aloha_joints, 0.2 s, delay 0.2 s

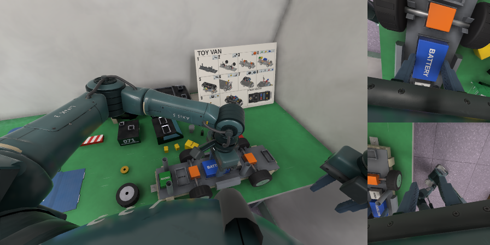R joints 105 74 -104 139 -88 87 105, 304 -263 154, 2 0 -100, -66 -76 -1, 42. L joints 78 14 -93 104 -103 87 30, 366 -16 62, 0 0 -100, 87 49 0, 49. Torso joints 380. Base. Head 16 46. Camera 107 22 509, 67 19 -72, 27 -96 0
[1.357, 0.240, -1.621, 1.809, -1.798, 1.524, 0.524, 0.45, 1.829, 1.300, -1.817, 2.418, -1.537, 1.515, 1.824, 0.38, 0.380, 0.000, 0.000, 0.000, 0.272, 0.798]

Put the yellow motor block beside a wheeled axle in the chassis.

[1.358, 0.240, -1.620, 1.810, -1.796, 1.526, 0.525, 0.58, 1.829, 1.300, -1.817, 2.418, -1.537, 1.515, 1.824, 0.38, 0.380, 0.000, 0.000, 0.001, 0.270, 0.798]
